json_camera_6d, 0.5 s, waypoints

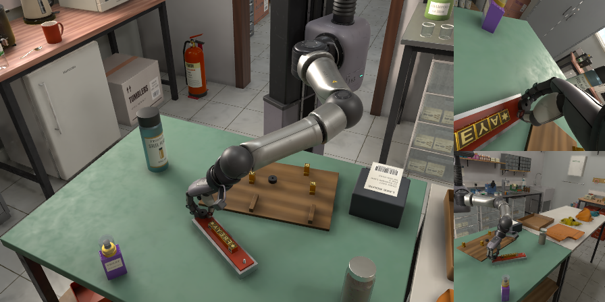R -61 153 990, 7 81 58, -90 -21 39, 17, tips 10 22 104, 20 52 105, 5 52 105, -9 36 47. Base. Camera 749, -5 -80 -59
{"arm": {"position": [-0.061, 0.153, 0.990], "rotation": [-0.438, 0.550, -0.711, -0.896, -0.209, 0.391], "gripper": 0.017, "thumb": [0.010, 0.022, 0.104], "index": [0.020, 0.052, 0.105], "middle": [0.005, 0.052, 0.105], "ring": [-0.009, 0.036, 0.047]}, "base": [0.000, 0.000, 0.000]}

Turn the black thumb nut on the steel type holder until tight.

{"arm": {"position": [-0.061, 0.153, 0.989], "rotation": [-0.971, 0.179, -0.156, -0.231, -0.567, 0.790], "gripper": 0.003, "thumb": [0.015, 0.030, 0.103], "index": [0.019, 0.049, 0.104], "middle": [0.006, 0.049, 0.104], "ring": [-0.009, 0.036, 0.048]}, "base": [0.000, -0.001, 0.000]}
